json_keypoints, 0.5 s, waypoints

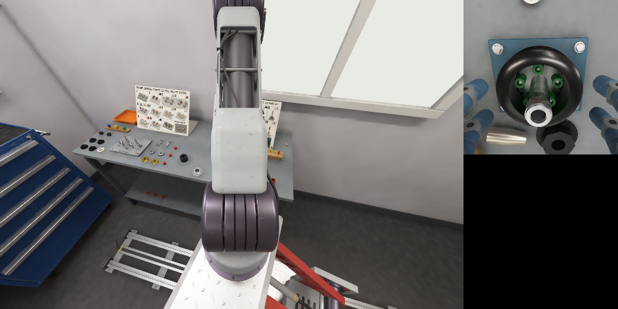R 386 -426 880, 0 0 -100, 98 18 0, 106, tips 18 -61 147, 18 61 147, -18 61 146, -18 -61 147. Base. Camera 160 117 1518, 28 -63 -72, -91 -41 0
{"arm": {"points": [385.9, -425.7, 1000.0, 324.3, -437.3, 879.8, 448.2, -415.3, 880.1], "thumb": [18.1, -60.9, 146.6], "index": [18.4, 61.0, 146.8], "middle": [-18.4, 60.9, 146.5], "ring": [-18.4, -60.8, 146.9]}, "base": [0.0, 0.0, 0.000]}

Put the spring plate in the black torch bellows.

{"arm": {"points": [418.0, -400.6, 1049.4, 368.3, -410.1, 929.3, 468.5, -392.3, 929.5], "thumb": [18.0, -48.5, 146.6], "index": [18.4, 47.2, 146.8], "middle": [-18.4, 46.3, 146.5], "ring": [-18.4, -48.0, 146.8]}, "base": [0.1, 0.0, 0.000]}
